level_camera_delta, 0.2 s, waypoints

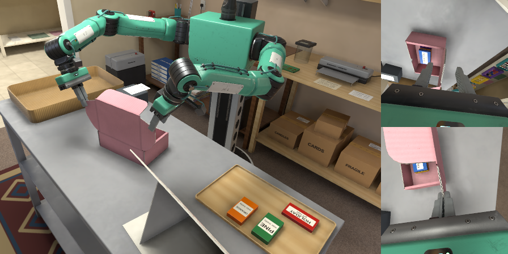R -362 528 939, 38 90 -22, -52 1 -85, 2. L -75 490 766, -37 90 23, -52 1 -85, 50. Base. Camera 1528, 3 55 84, 100 -6 0

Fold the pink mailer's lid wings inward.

R500501500500500500498 L495510503500500500485 B500500500
